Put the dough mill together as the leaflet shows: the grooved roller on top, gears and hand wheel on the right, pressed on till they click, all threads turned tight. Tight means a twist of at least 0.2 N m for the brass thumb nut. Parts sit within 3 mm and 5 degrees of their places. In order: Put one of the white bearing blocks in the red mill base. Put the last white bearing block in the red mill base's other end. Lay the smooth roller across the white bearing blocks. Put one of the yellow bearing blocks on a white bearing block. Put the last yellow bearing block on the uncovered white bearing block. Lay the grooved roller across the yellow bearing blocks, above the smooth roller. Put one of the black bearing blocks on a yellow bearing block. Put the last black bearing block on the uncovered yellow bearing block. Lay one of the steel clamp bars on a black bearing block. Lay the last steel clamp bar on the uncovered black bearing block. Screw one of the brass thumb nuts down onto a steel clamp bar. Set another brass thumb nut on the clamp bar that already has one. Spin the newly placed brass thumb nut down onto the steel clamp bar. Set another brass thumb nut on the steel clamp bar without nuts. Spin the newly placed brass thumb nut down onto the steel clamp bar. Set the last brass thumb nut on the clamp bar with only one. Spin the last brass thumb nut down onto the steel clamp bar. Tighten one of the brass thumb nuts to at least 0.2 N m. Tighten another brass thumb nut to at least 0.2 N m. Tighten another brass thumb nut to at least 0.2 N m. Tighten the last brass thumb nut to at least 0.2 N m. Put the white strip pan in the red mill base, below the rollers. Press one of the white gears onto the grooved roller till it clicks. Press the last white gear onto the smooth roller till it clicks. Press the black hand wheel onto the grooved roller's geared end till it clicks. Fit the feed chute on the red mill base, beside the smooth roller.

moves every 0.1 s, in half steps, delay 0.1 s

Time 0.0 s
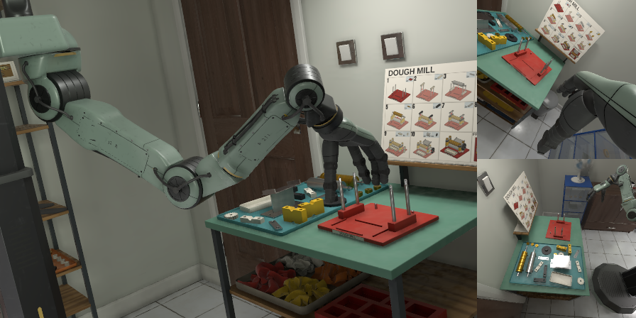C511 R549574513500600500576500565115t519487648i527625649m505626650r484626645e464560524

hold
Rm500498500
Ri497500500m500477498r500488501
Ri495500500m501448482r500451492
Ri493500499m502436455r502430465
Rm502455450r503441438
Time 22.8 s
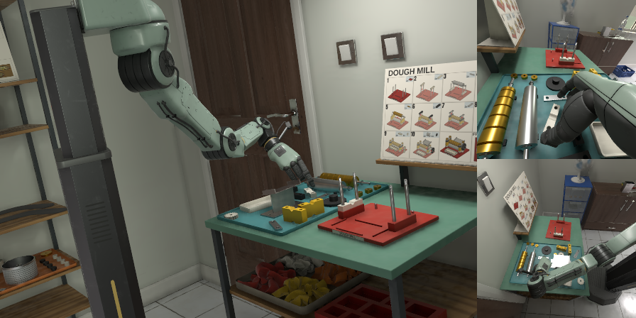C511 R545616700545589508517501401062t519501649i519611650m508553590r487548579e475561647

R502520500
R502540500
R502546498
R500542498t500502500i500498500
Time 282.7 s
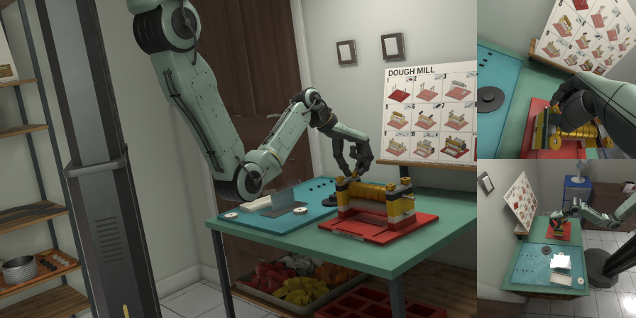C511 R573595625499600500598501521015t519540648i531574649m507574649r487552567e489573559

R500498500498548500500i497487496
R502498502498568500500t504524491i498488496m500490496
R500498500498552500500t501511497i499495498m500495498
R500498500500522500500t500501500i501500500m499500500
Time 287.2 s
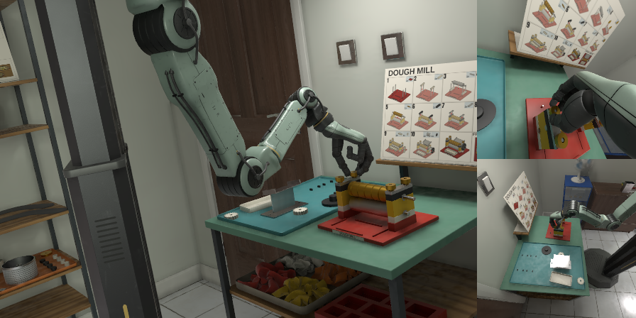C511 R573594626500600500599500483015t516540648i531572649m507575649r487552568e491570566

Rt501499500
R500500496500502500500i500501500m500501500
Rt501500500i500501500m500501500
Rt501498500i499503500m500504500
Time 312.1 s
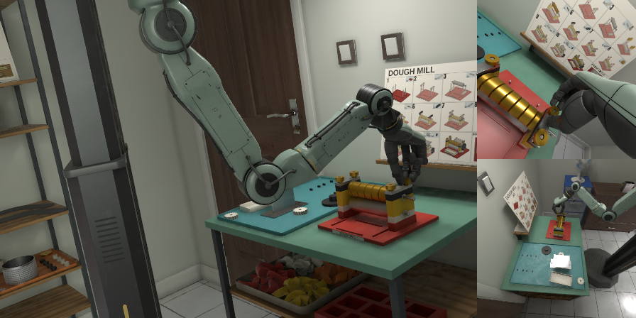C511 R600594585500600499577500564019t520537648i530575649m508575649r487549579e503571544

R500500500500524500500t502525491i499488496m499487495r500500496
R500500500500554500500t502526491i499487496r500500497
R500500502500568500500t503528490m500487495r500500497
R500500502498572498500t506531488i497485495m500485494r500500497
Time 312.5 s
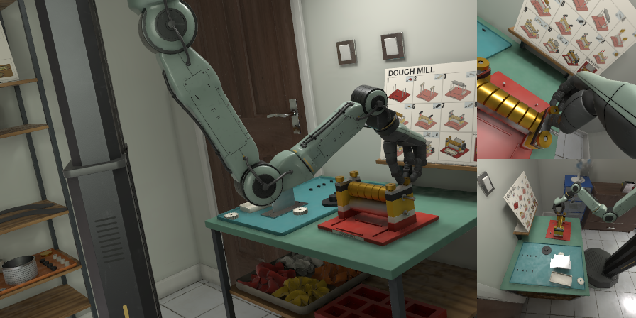C511 R599594585499600499588501548015t518539647i532573649m507573649r487549574e500572545

R500500500498572498500m500485493r500501497
R502500498500570500500t512532487m499483492r500501497
R502500496500548500500t514530488i496488495r500501497
R500500496498520500500t516528489i496490496m499483492
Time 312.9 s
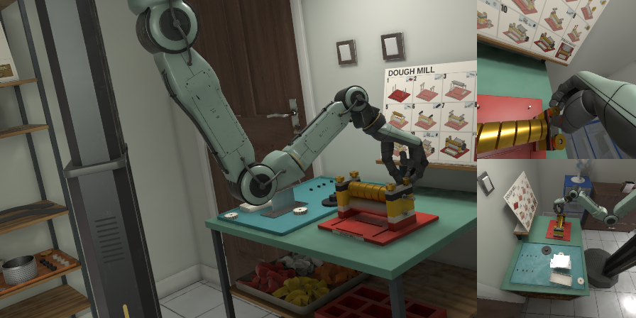C511 R599594586500600500600500496013t511541647i532570649m508575650r487550571e497572550

Rt516527490i497491496m499484493r500501498
Rt517525491m499485493r500502499
R501500494500504500500t517524491i497491496
R500500496500528500500t518524492
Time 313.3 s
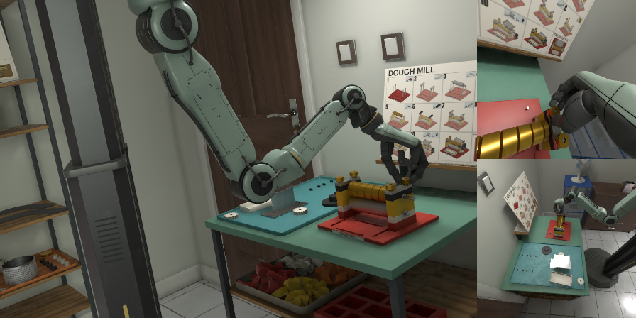C511 R599594586500600499599500488013t512540647i532571649m508575650r487551568e498572551

R500500496500558500500
R502500496500570500500t512520493i497492497m499488495
R500500496500548500500t503507498i499497499m500496498
Rt499500500i500501500m500499500
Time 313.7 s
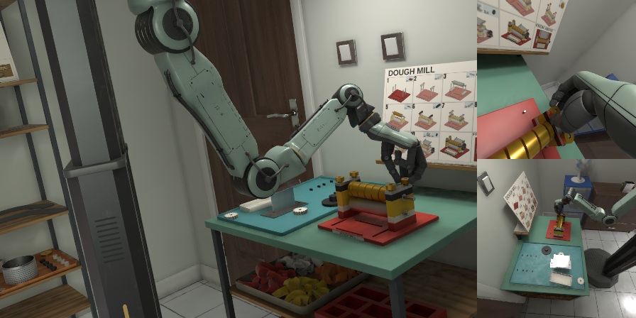C511 R600594586501600500588499453015t513539647i531571648m508576650r487552568e501569557

Rt501500500m500499500
Rt502500500i500501500m500500499
Rt501500500i500501500m500501500
Rt501498500i500502500m500503500
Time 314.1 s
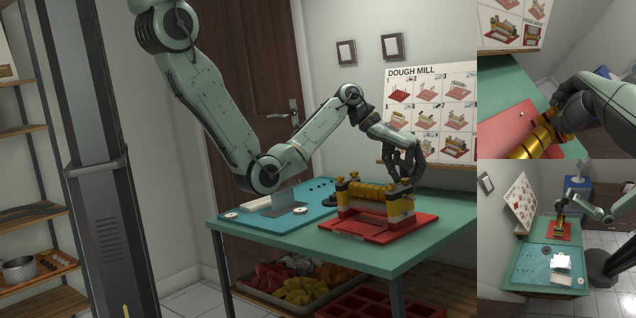C511 R599594585501600500586499449019t513537648i532574649m508576649r487552568e502569557

R500500500t502494500i499506500m500505500r500499503
Rt505493500i499508500m500504500r500499506
Rt505496501i499505501r500499506
Rr500499506
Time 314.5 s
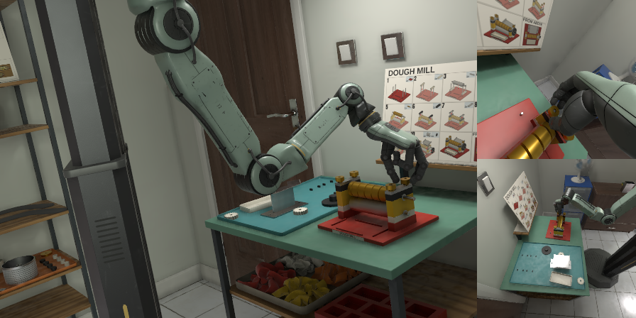C511 R599594585501600499586499449031t517531648i531581649m508581649r487551572e502569557

Rr500498505
Rr500498505
hold
hold
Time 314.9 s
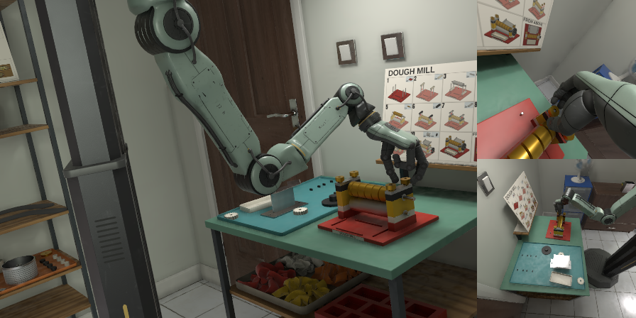C511 R599594586501600499586499449032t519531649i531581650m508581649r487548579e502569557

R500478500
R500460500500496502500
R494464497500478502500
R489480493500460500500
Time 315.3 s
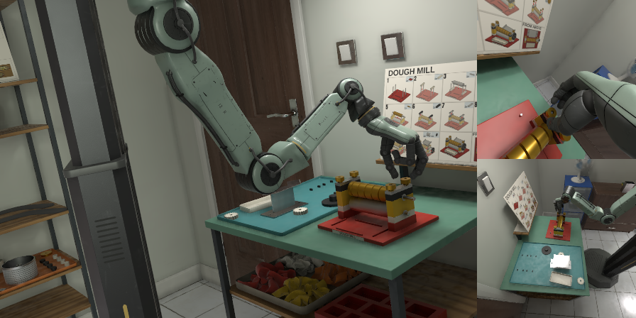C511 R599589586500600500588500452031t519531649i531581650m508581649r487548580e503569557

R485492488500448500500
R485498486500444500500
R483500488500442500500
R483502490500442500500
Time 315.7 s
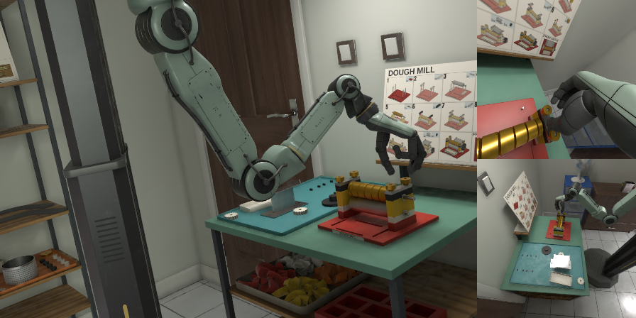C511 R597587583500600499599500484031t519531649i531581650m508581649r487548580e498572551

R485500490500442500500
R485500488502442502500m500501500
R483500488502442502500
R483502488500440502500
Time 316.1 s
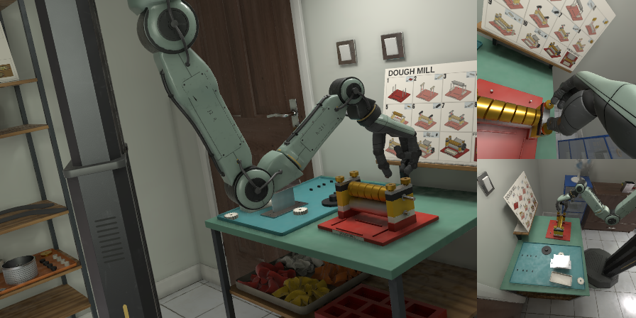C511 R593587581500600499596500529032t519531649i531581650m508581649r487548580e495573545

R485500488500440502500
R485500488502442502500
R485500488502446502500
R487502489500448502500t501499500i500501500
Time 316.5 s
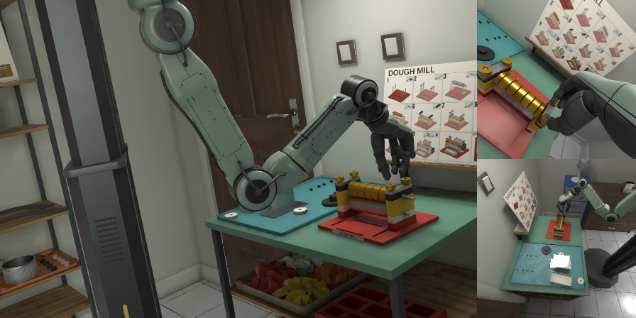C511 R589587579500600499573500568032t519531649i531581650m508582649r487548580e498573541

R491506491500458502500
R492508495500472502500
R496506498
R500502500502496500500
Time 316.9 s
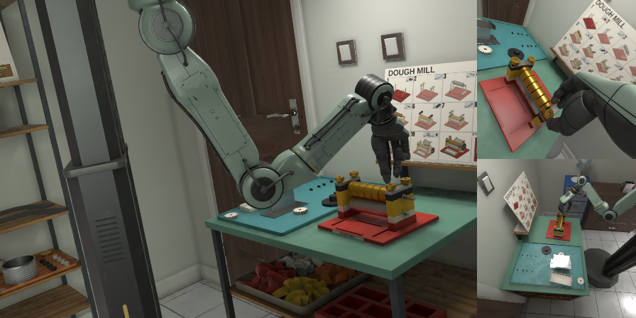C511 R587588577500600499548501587033t520530649i531582650m508582649r487548580e502572539

R500500500
hold
hold
R500512500500502502500
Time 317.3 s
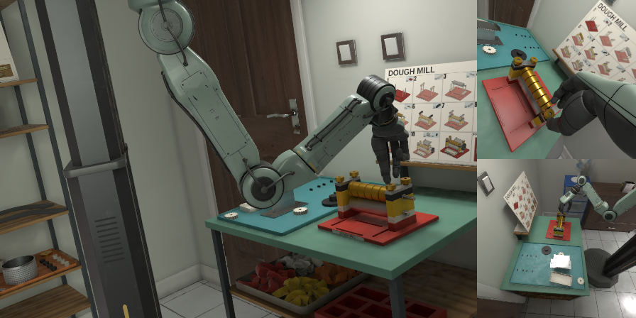C511 R587588577500600500547500588033t520530649i531582650m508582649r487548580e502572539

R500524500
R500530500
R500526498502502500500t500502500i500498500m500499500
Rt500505500i500495500m500496500
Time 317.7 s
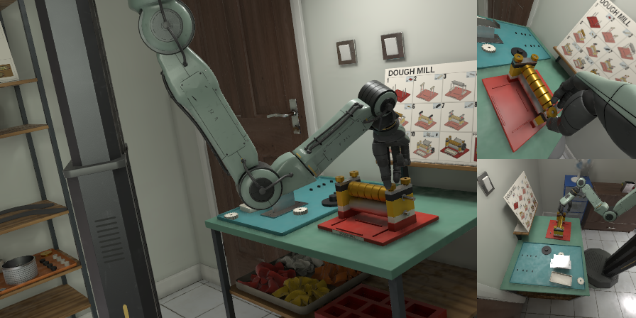C511 R587593577499600500548501588033t520530649i531582650m508582649r487548580e500572539

R498504500t500508500i500491500m500492500
Ri500495500m500491500
R500500500i500494500m500496500
Rt500505499i499496499m500498499
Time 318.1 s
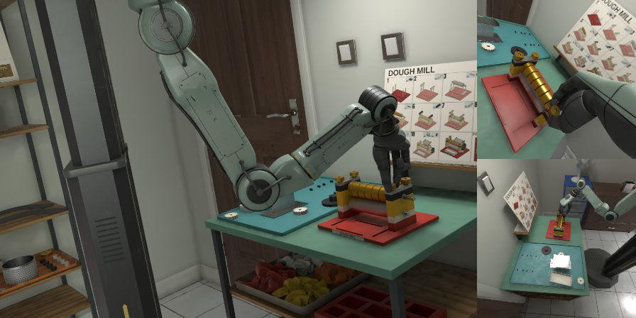C511 R587594577499600500548500588020t520536649i531575650m508575650r487548580e499573539

Rt502520494i498490497m499491496r500500497
Rt503533487i497484494m499485493r500500496
R500500500500504500500t502527489i498486495m499487494
R500500500500532500500t502523492i498488496m500489495r500500496
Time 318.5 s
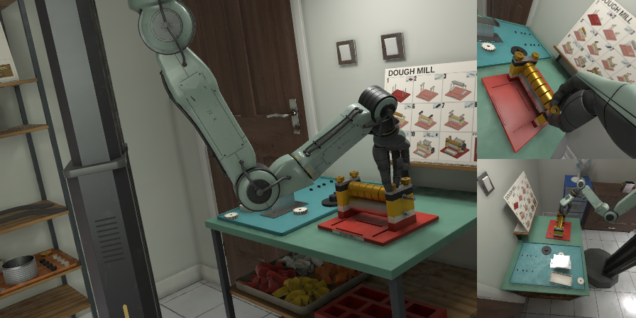C511 R587595577499600501549500587016t520539648i531573650m508575649r487548576e499573539

R500500500498562500500
R500498500498574500500t502524492m500488495r500500497
R500498500500574500500t502527490i498486495m499486494r500501497
R500500500500572500500t503530488i498485494m499485493r500501497
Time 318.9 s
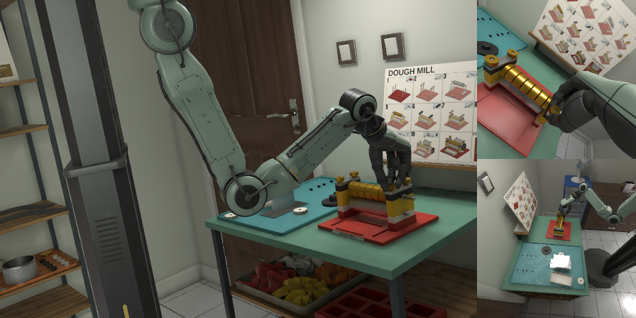C511 R587595577499600501586501552016t520539648i531573650m508575649r487549572e489575540

R500500500498572500500t503531487i497484494m499484493r500501497
R500498500498572500500i497485494r500501497
R500498500498570500500
R500498498498572500500
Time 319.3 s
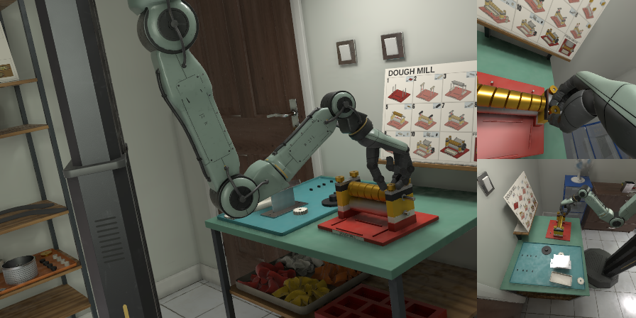C511 R587595577499600501600501500016t519539648i531573649m508575649r487550568e486576543

R500498498498574500500t504530488i497486495r499502499
R500498500498576500500
R500498500498562500500t502517495i498492498m499491497r500501500
R500498498498530502500t500502500i500499500m500499500r501499501
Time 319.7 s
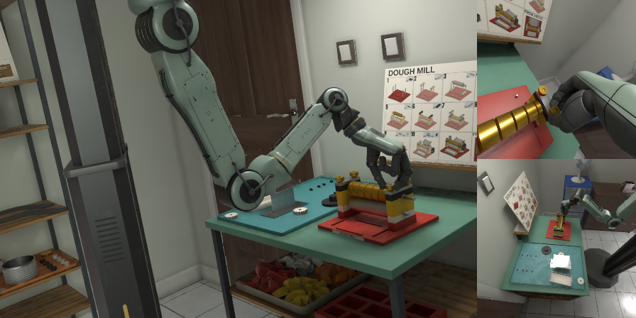C511 R587595578500600500586500449016t519539648i531573650m508575649r486552567e491574550

R500498498500508502500t500499500i501500500m500500499r501498501
Ri500501500m500501500
Rt501500499
Ri500501500m500501500
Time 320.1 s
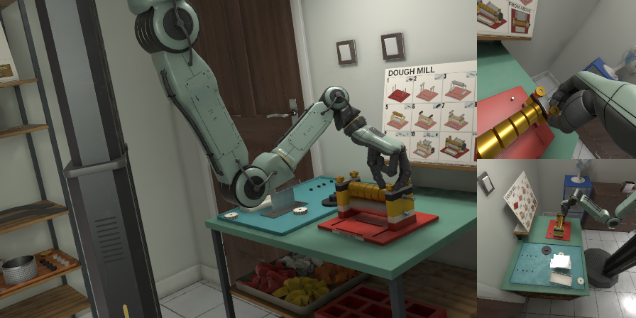C511 R587595577499600500584501446020t519536649i532574650m508577650r487550568e492574551

Rt500497499i500504499m500504499
Rt500494500i500507499m500505500r500499505
Ri499506500r500499507
Rt500497501i499503501m500501501r500499507
R500500500500484500500t500500501r500499506
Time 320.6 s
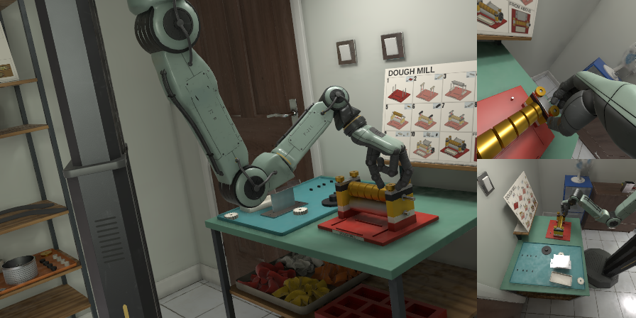C511 R587594577499600500584501446032t519531648i531581650m508582650r487549574e492574551

R500500500500454500500
R498500498500432500500r500500503
R498500496502426500500
R500500498502426498500
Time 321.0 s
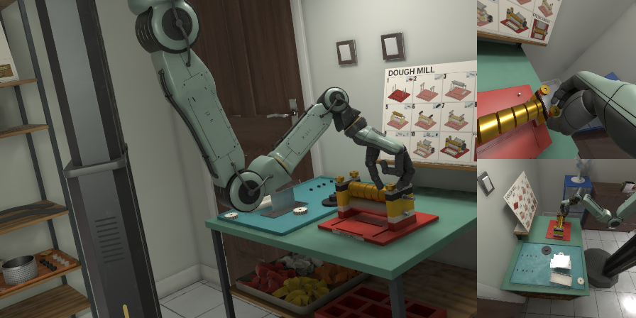C511 R587595577499600499598501480031t519531649i531581650m508581650r487548579e487576545

R500500500502428498500
R500500498502428500500
R500500498502428500500
R500500498502430498500t500501500i500499500m500499500
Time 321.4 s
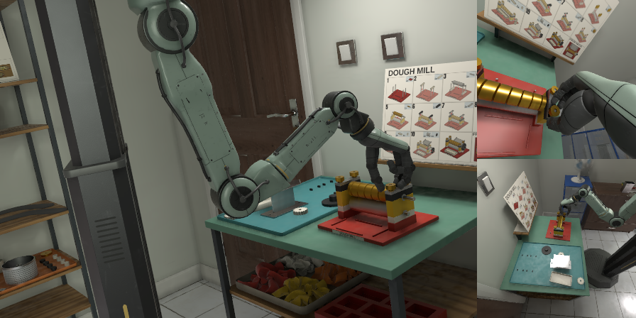C511 R587595577499600499594501535031t519531649i531581650m508581650r487548580e488576541

R500500498502448500500t500505500i500495500m500496500
R500498498502476500500t500506500i500494500m500495500
R500500500t500505500i500494500m500494500
Rt500505500i500499500m500494500
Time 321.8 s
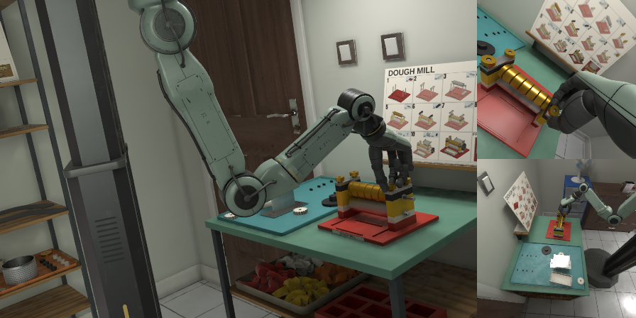C511 R587594577500600500579500562022t520536649i531577650m508577650r487548580e491575540

Rt500501499i500498499m500499499
Rt501513496i499492497m500495497r500500498
Rt502522492i498487496m500491495r500500496
Rt503525491i498486496m500489495
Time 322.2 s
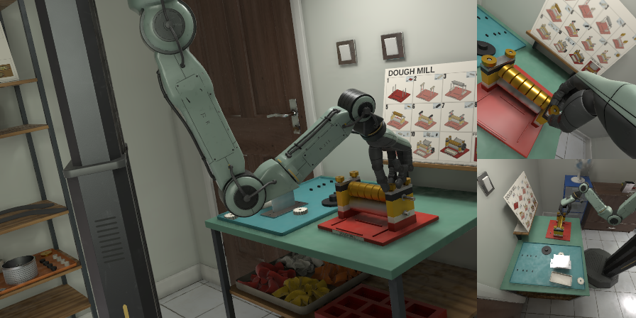C511 R587595577499600500579500561018t519538648i531575650m508574649r487548578e490575540

R500498500500518500500t503526491i498486496m499489496r500500496
R500498502500548500500t504526490i498485495m499488495r500500497
R500498502498568500500t504527490r500500497
R500498500498572500500t506529489i497485495m500487494r500500497
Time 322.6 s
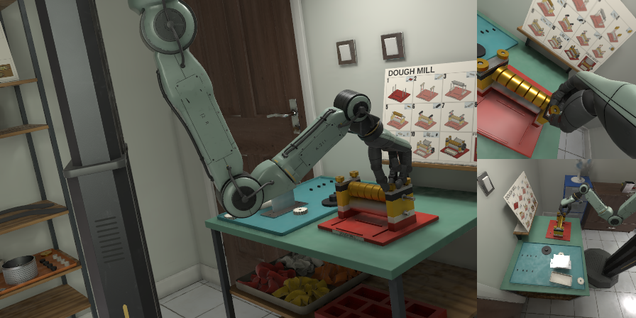C511 R587595577499600501591501541016t518539648i532574650m508574649r487548574e487576541

R500498500500572500500t507531487i496484494m499485493r500501497
R500498500498572500500t508532487r500501497
R500498500498552500500t509531488m499486494r500501497
R500498498498524500500r499501498
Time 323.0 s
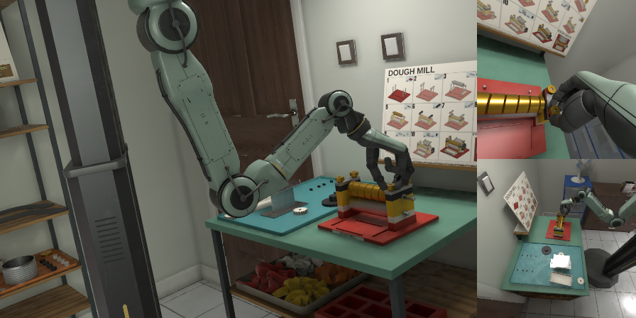C511 R587595577499600500599501490015t515539648i531574650m507574649r487549570e486576545

Rt512530489i498485495r499501498
Rt512529489i498486495r499502499
Rt512527490m499487494
R500498500500520500500i497487495
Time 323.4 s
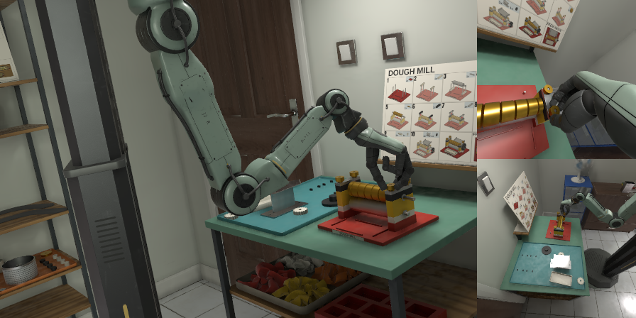C511 R587595577500600500599500484016t515539648i531573650m508574649r486551568e487576545

R500498500500552500500t512526491i497487496
R502500500500570500500t510522492i497489496m500490496
R502498502500552500500t505509498i499495499m500499500
Rt501500500i500499500m500503501
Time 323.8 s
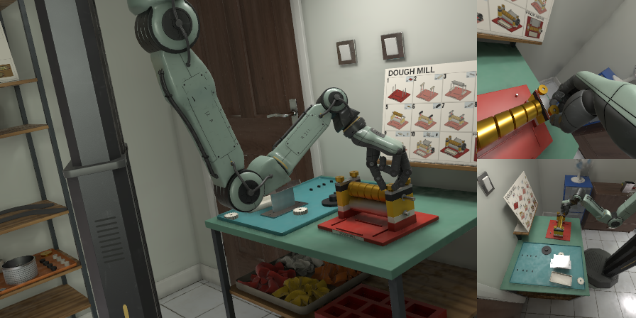C511 R587595577500600500589500454014t515539648i531574650m507571648r486552567e490574549

Rt502499500i500501500m500503501
Rm500503501
Rt502500500i500501500
Rt502499500i500502500m500503500
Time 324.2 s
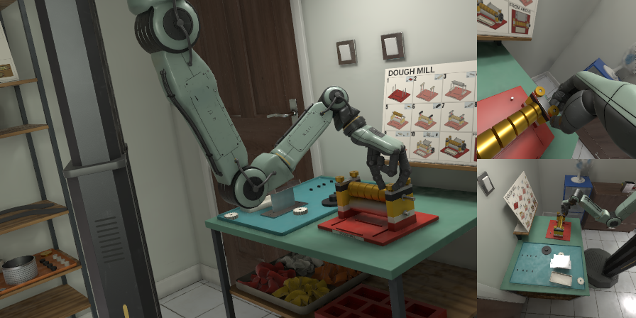C511 R587594577500600500584500446020t514536648i532575650m507575649r486552567e492574550

Rt503494500i499506500m500506500r500499502
Rt504493500m501505500r500498506
Rt503496501i499503500r500499506
Rr501499507
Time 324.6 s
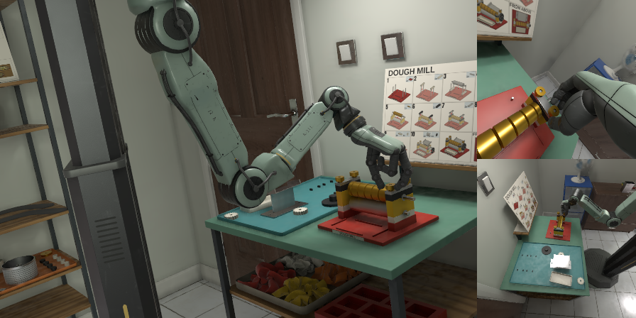C511 R587594577500600500584500446029t517532648i531580650m507580649r486551570e492574550

R500500502500474500500r501499506
R500502500500442500500t501501500r500498505
R498500496500428500500r500499503
R498500496502426500500m500501500
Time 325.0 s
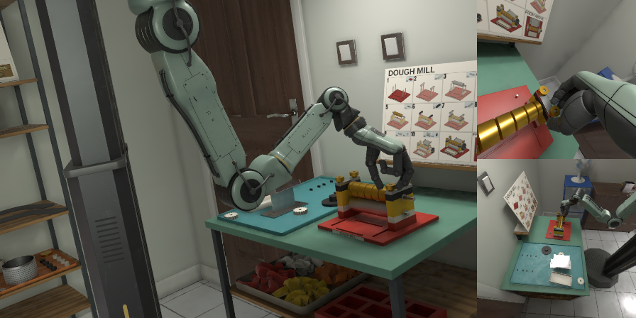C511 R587595578499600500594500465031t519531649i531581650m508581649r487549578e489575548

R498500498502426500500
R500500500502428500500
R500500500502428498500
R500500498502428498500
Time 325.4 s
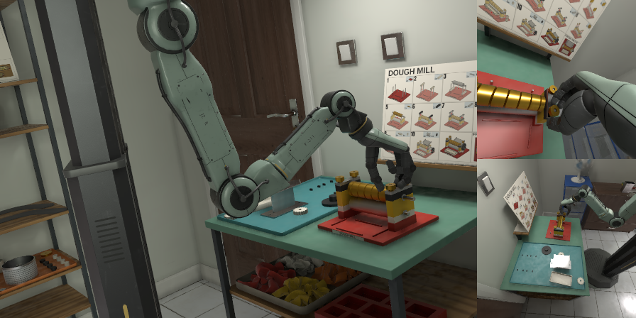C511 R587595577499600500596501526031t519531649i531581650m508581649r487548580e487576541

R500500496502434500500t500502500i500498500m500499500
R500500498502458500500t500506500i500495500m500495500
Ri500495500m500492500
Rt500505500i500495500m500496500
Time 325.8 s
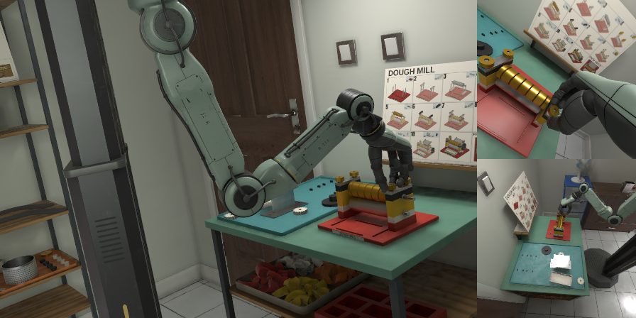C511 R587595577500600500579500561024t519535649i531578650m508579650r487548580e490575540

Rt500500499i500495500m500495500
Rt501507498i500496499m500497499
Rt502521493i498490496m500491496r500500497
Rt504534487i497484494m499485493r500500496
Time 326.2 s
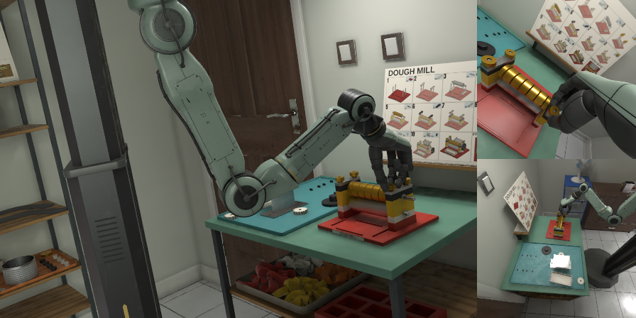C511 R587595577500600501579500561019t519536648i531575650m508574650r487548579e490575540

R498500500500504500500t505537484i497482493m499483492
R500498500500530500500r500500497
R500498502498558500500t506535485i497481493r500500497
R500500502498570500500r500500497
